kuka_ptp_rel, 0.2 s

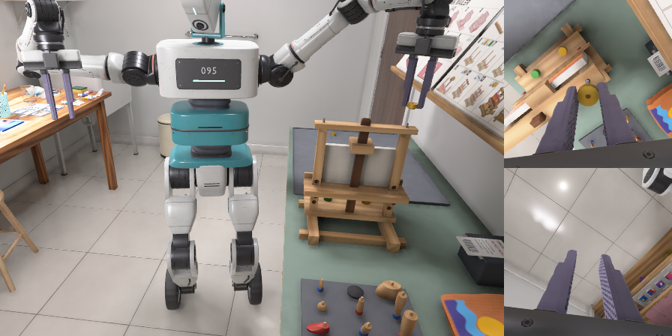R joints 146 88 -108 121 -70 114 -157, 313 -393 1077, 13 3 -99, -25 97 0, 30. L joints -20 139 6 63 -41 94 124, 437 528 1144, 1 0 -100, 67 74 1, 27. Torso joints 327. Base. Camera 1283 10 1379, -89 11 -44, 11 99 3

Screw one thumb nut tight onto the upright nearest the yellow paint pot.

L: PTP_REL {A1 -0.59, A2 -0.32, A3 -0.28, A4 0.77, A5 0.16, A6 -0.69, A7 0.70}
L: GRIP(0.0)
